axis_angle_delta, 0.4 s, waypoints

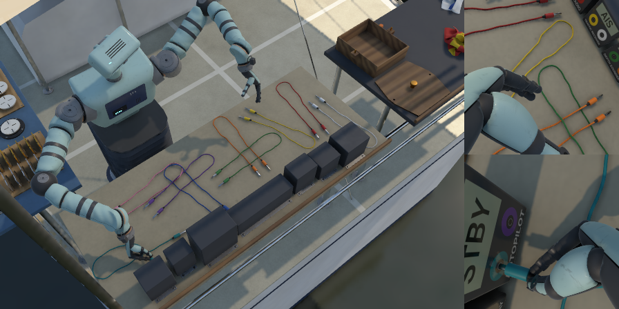R 695 -271 43, 70 55 -46, 0 -64 -77, 0, tips 9 33 104, 13 46 106, 5 37 55. L 436 421 220, 56 -66 -50, -17 -68 71, 81, tips 13 10 103, 18 -89 104, 3 -90 105. Base. Camera 1364 -317 1628, -45 30 -84, 60 80 -3

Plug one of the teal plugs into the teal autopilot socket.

right position: 2.0 0.1 -0.1; rotation: -0.17 -0.97 0.14 0.3; gripper: 0.0; thumb: 0.5 1.1 -0.3; index: 0.2 -1.3 -0.4; middle: 0.0 0.0 -0.2
left position: 0.2 0.0 -0.1; rotation: 0.13 0.99 -0.07 0.2
base: 0.0 0.0 0.0
